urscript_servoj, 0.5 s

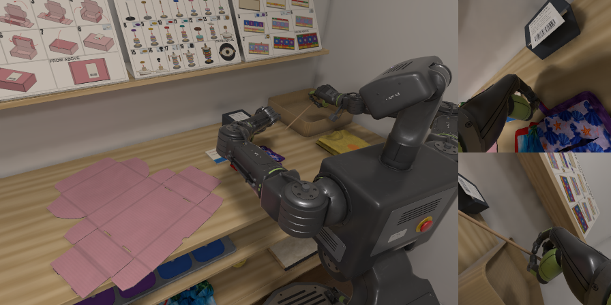R joints 93 63 -100 97 3 -24 67, 665 -317 919, 74 -13 -66, 64 43 64, 0, tips 20 36 107, 21 52 108, 7 45 63, -10 42 56, -22 42 51. L joints 88 7 -99 63 54 -83 82, 628 60 766, -5 14 -99, -92 -38 -1, 0, tips 15 -47 120, 19 -52 125, 7 -47 123, -10 -42 57, -21 -42 52. Torso joints 263. Base. Camera -291 546 1466, 75 -34 -57, -40 -91 2
servoj([1.6154, 1.0979, -1.7381, 1.6864, 0.0561, -0.4251, 1.1633]) # right
rq_move(255) # right
set_thumb([0.020, 0.036, 0.107]) # right
set_index([0.021, 0.052, 0.108]) # right
set_middle([0.007, 0.045, 0.063]) # right
set_ring([-0.010, 0.042, 0.056]) # right
set_little([-0.022, 0.042, 0.051]) # right
servoj([1.5365, 0.1183, -1.7262, 1.1016, 0.9403, -1.4465, 1.4263]) # left
rq_move(255) # left
set_thumb([0.015, -0.047, 0.120]) # left
set_index([0.019, -0.052, 0.125]) # left
set_middle([0.007, -0.047, 0.123]) # left
set_ring([-0.010, -0.042, 0.057]) # left
set_little([-0.021, -0.042, 0.052]) # left
set_torso([0.263])
set_base([0.000, 0.000, 0.0000])

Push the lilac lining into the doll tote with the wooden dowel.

servoj([1.6152, 1.0970, -1.7382, 1.6847, 0.0564, -0.4244, 1.1634]) # right
set_thumb([0.022, 0.045, 0.102]) # right
set_index([0.021, 0.044, 0.103]) # right
set_ring([-0.010, 0.043, 0.056]) # right
servoj([1.5268, 0.0960, -1.7174, 0.9936, 0.9428, -1.4015, 1.3533]) # left
rq_move(254) # left
set_thumb([0.020, -0.078, 0.100]) # left
set_index([0.018, -0.029, 0.115]) # left
set_middle([0.004, -0.032, 0.113]) # left
set_ring([-0.010, -0.043, 0.056]) # left
set_little([-0.021, -0.042, 0.051]) # left
